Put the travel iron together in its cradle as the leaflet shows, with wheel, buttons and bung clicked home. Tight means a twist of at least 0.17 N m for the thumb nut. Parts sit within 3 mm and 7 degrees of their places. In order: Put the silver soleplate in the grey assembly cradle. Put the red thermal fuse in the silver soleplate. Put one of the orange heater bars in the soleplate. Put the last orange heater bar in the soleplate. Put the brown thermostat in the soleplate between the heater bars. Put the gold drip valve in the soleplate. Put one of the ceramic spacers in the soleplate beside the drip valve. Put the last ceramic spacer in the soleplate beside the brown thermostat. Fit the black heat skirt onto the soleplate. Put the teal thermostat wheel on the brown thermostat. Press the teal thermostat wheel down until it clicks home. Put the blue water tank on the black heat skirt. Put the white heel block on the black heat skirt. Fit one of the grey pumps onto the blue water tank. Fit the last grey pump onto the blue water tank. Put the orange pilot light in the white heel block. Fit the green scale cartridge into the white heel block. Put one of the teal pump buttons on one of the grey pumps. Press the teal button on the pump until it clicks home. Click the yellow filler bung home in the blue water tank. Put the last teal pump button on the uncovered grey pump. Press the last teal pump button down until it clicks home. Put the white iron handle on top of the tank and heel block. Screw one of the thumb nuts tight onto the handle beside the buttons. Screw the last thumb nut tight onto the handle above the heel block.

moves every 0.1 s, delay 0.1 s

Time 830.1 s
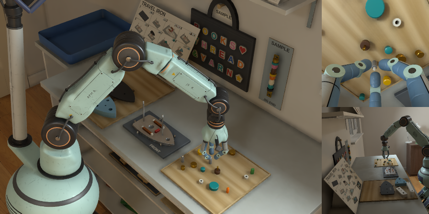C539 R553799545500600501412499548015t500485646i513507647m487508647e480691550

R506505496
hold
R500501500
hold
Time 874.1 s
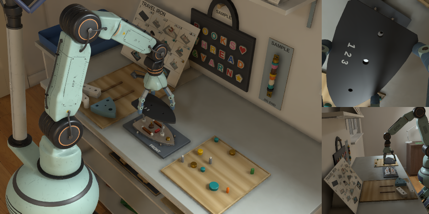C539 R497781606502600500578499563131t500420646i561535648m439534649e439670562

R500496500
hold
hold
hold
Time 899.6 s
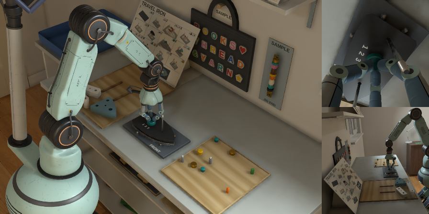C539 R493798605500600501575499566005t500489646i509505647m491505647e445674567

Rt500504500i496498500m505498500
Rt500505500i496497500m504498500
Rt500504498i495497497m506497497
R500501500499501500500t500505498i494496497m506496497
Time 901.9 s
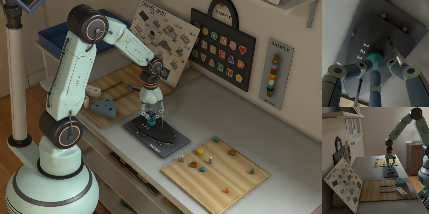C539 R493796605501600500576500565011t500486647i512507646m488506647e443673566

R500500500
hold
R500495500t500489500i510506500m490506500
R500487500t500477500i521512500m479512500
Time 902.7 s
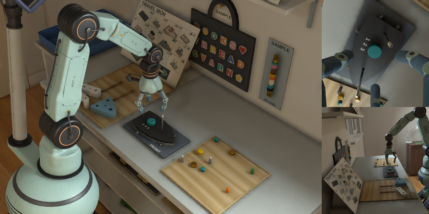C539 R491780606501600500576499565092t500445647i546527647m454526647e435669560

R468485522500498500500
R456501529500497500500
R450511533500497501500
R448515534500497501500
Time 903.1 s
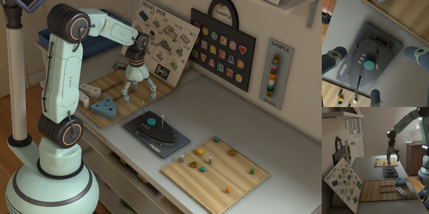C539 R471778619501600500573499568101t500442646i551529647m450529647e431668559

R447516535
R447516534501498501500
R450519532501497501500
R457524528501497501500
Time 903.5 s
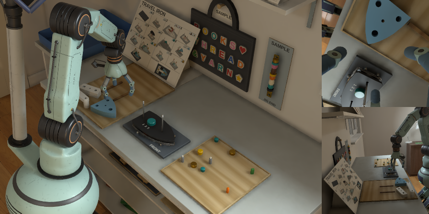C539 R449786634501600499571499571101t500442646i551529647m449529647e431670566

R468531521
R481539512
R492536505
R497525502
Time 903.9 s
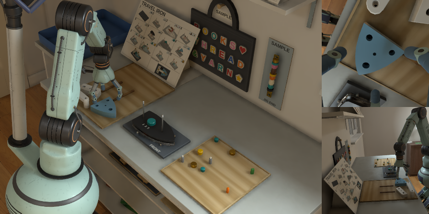C539 R442800639501600500570500571101t500442646i551529647m449529647e432674579

R499513500
R500506499
hold
hold
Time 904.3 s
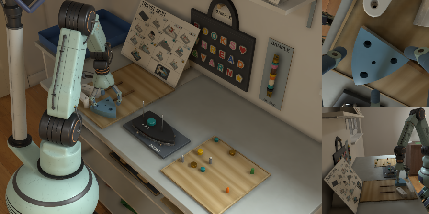C539 R442803639500600500570500571101t500442646i551529647m449529647e433676581

hold
R500506500500499500500
R501513500
R501516500
R500515500
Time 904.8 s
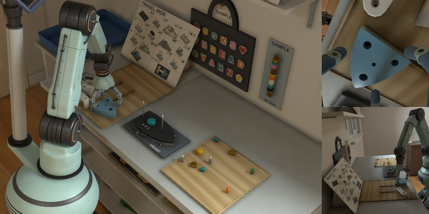C539 R442807639500600500570500572101t500442646i551529647m449529647e434677585

R500509500
R500503500
hold
hold
Rt500508500i495497500m505498500
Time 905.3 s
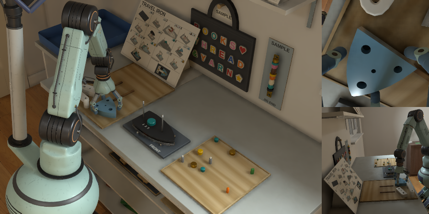C539 R442810639500600500570499572101t500442646i551529647m449529647e434678586

Rt500514500i489494500m510494500
hold
Rt500495500i494497500m501499500
Rt500499500i493496500m508495500
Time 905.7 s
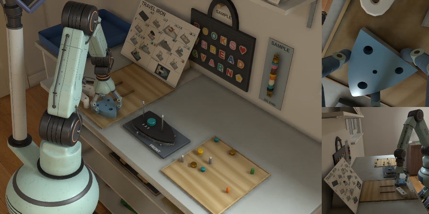C539 R442810639500600500570499572088t500449647i545526647m454526647e434678586

Rt500508499i486492498m516491498
Rt500516498i484490497m520489496
Rt500516498m518490497
Rm517489497
Rm516489497
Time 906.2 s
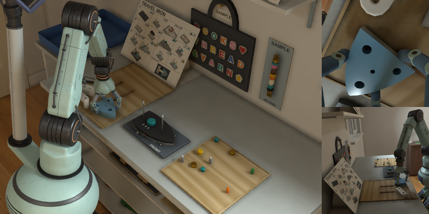C539 R442810639500600500570500572083t500449646i541524646m457525647e434678586

Ri485490497m516488497
R500498500
R500491500
R500481500
R500466501
R501452500i486489497m515487497
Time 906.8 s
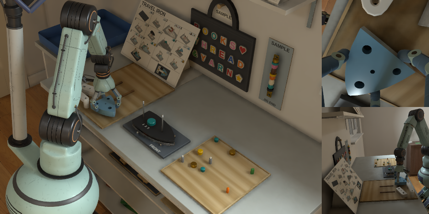C539 R442802639500600500569499572083t500449646i541524646m457525647e433675580

R503445498
R507448496
R517459488499499500500
R528473480
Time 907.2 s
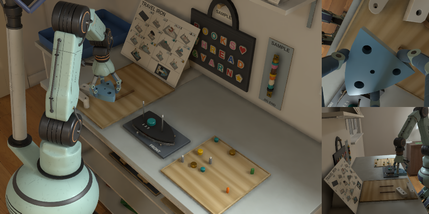C539 R445781637500600501569499572083t500448646i541522646m457524647e430669565

R539486472500499500500
R548494465500498500500
R550498463i487491498m515486497
R550498463499498499500
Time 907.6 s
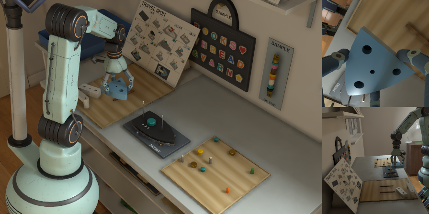C539 R462776624500600501567500574083t500448646i541522646m457524647e429667557

R550499463499498499500
R551499463499498499500
R550498464499498499500
R550499463499498499500
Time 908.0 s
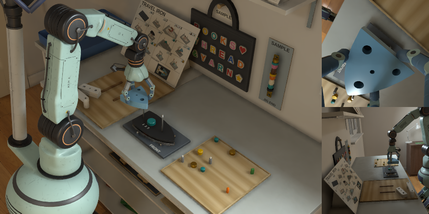C539 R484775608500600501565500576082t500448646i541522646m456523647e430668556

R546501466
R540503471499499499500i488491498m515485497
R527504481
R515504489499499499500
